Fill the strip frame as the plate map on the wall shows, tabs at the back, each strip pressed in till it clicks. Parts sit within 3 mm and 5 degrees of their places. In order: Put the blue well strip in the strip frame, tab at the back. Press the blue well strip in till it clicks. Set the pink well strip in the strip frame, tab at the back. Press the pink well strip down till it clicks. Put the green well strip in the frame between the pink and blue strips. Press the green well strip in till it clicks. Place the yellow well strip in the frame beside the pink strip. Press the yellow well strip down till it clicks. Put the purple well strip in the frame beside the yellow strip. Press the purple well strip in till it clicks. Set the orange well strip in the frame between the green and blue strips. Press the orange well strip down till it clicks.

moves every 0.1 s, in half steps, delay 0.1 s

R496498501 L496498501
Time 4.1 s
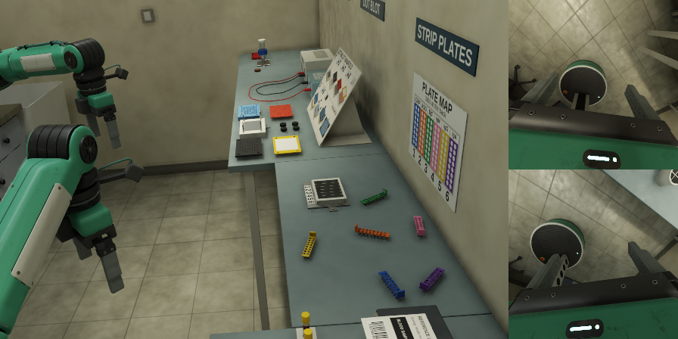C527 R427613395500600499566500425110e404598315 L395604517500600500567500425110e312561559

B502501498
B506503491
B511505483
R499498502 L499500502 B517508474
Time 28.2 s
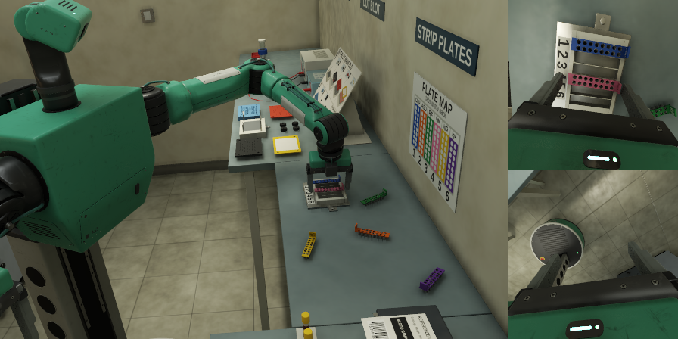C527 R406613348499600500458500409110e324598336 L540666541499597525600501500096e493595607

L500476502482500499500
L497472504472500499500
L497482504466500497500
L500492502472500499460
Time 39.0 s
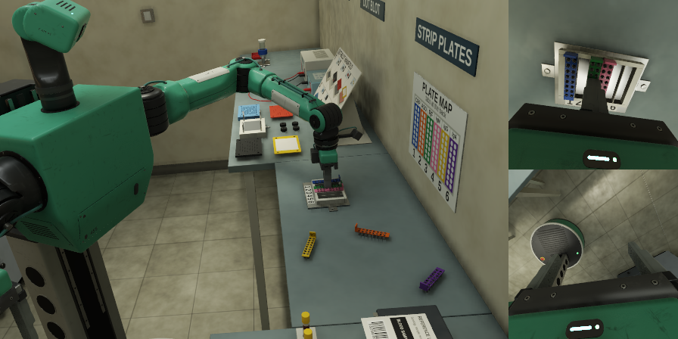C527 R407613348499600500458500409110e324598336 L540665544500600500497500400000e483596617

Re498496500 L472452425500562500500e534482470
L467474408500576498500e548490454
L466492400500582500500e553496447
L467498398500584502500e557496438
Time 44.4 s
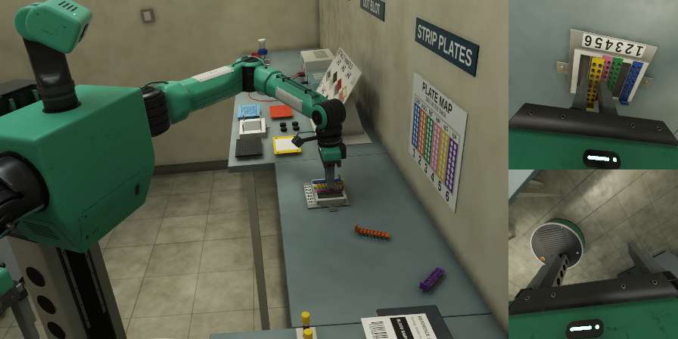C527 R406613348499600500458500409110e324598336 L540661537500600500498500600017e487594614

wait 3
L498498500
hold
L498498500
hold
hold
L498512500500502500500
L500524500
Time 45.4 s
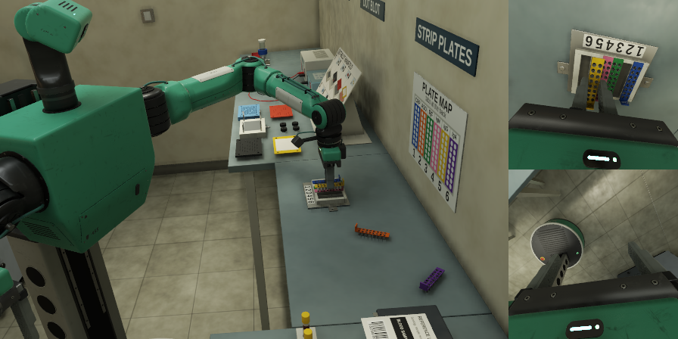C527 R406613348499600500458500409110e324598336 L540661537500600500498500600017e487594613

L500520500
L498512500
L498510502
L498508502
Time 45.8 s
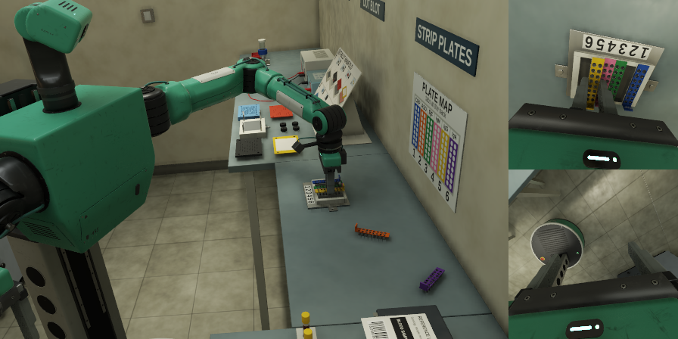C527 R406613348499600500458500409110e324598336 L540665537500600500499500600017e488595613

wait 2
L498498500
hold
L498498500500500500510
L498494500500500500506
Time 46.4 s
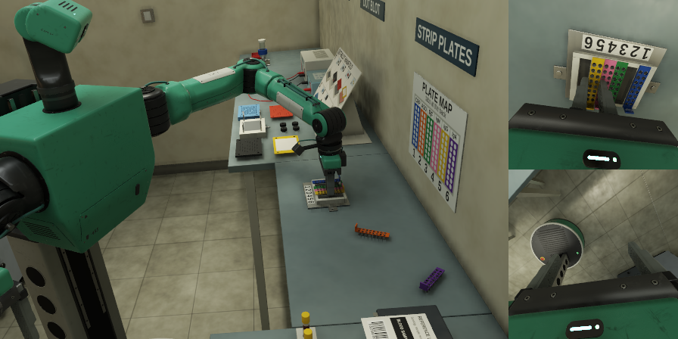C527 R406613348499600500458500409110e324598336 L540666537500600500499500600017e488595613

L498490502500500500508
hold
hold
hold
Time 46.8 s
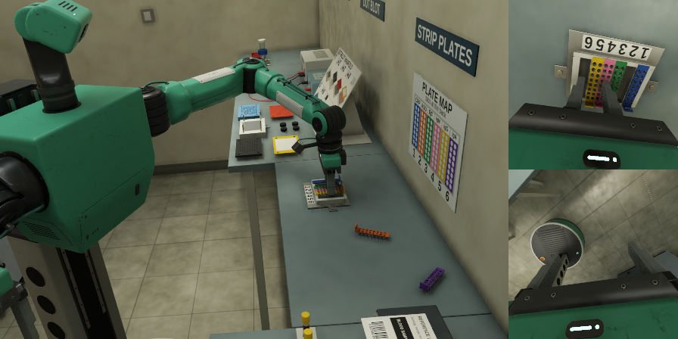C527 R406613348499600500458500409110e324598336 L540665537500600500499500600028e487595613

L498498500500500500472
hold
hold
hold
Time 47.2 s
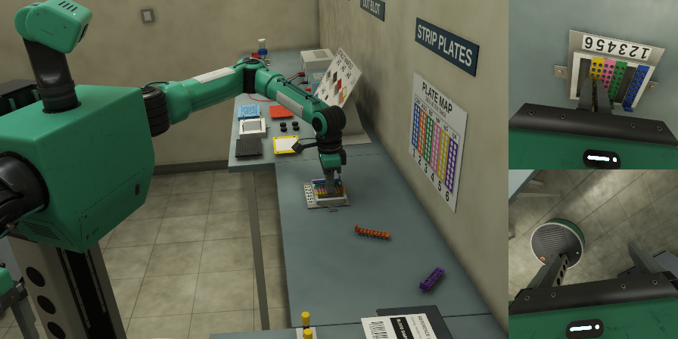C527 R406613348499600500458500409110e324598336 L540665537500600500499500600000e488595613

L500500502
L500508502
L498514502
L498516500
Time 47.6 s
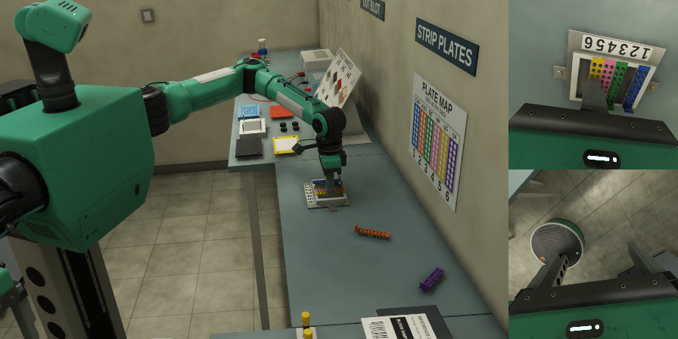C527 R406613348499600500458500409110e324598336 L540666537500600500499500600000e488595613

L498522502
L498524502
hold
hold
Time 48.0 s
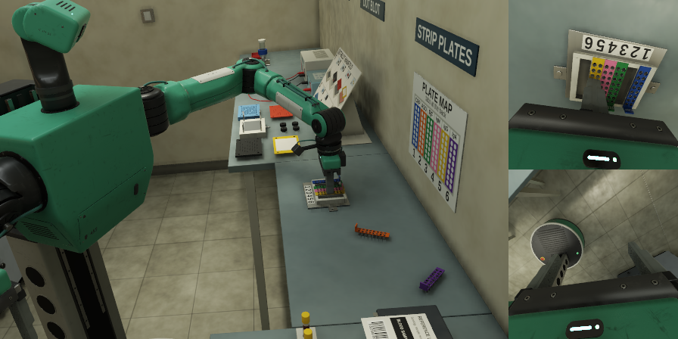C527 R406613348499600500458500409110e324598336 L540666537500600500499500600000e488596613

L502492492500498500500
L508462477500496498538e514488489
L520448449499490494500e531482465
L527454422500482492500e549484446
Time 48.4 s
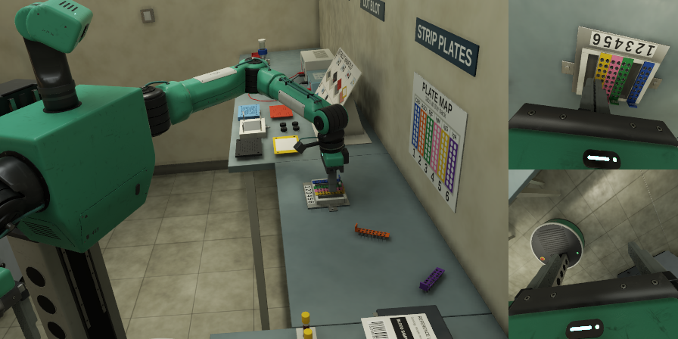C527 R407613348499600500458499409110e324598336 L543661533501600500496500600012e489595611

L533474402500476490500e561490426
L541490394502474488500e566494411
L544498390502476488500e564498402
L541498392502476488500e559498393
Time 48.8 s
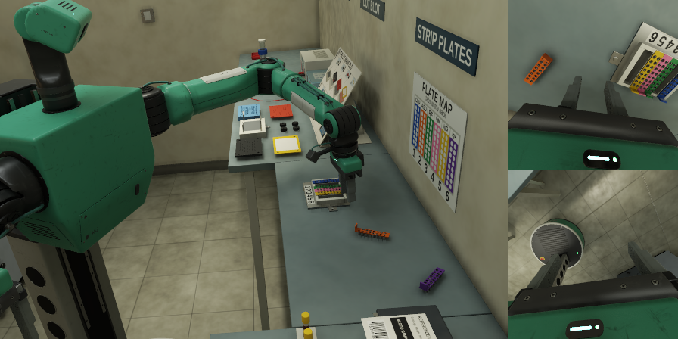C527 R406613348499600500458500409110e324598336 L552657508509600503476499597038e505592590

L539498393502474488500e552498390
L541498394503476486500e544498386
L541498394505476487500e538498379
L541498394504474489500
